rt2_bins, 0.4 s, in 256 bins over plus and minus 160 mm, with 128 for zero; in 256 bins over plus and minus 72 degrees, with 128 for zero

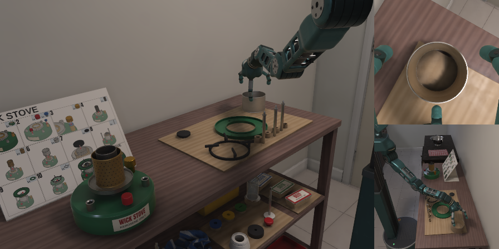R 648 -407 124, 24 -42 -87, -97 -5 -24, 133, tips 0 -75 152, 64 37 153, -65 37 153. Base. Camera -282 750 557, 72 -57 -39, -64 -77 -6

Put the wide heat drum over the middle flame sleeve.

0 128 128 93 128 128 128 25 128 128 128 128 128 128 128 128 128 128 128 128
